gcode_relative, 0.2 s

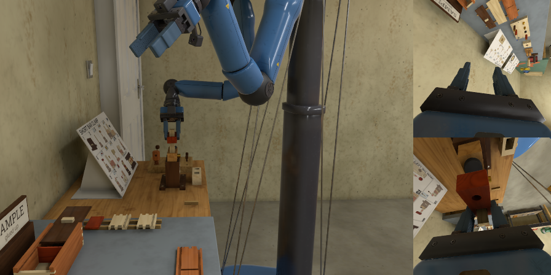R 352 -192 207, 14 57 -81, -97 26 1, 38. L 543 484 546, 66 39 -64, -50 87 1, 52. Base. Camera 658 1237 540, -29 -93 -23, -95 30 0

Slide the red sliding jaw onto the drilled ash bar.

T1 G91 G1 X0.0 Y0.2 Z-12.1 A0.0 B0.0 C0.0 S23.9
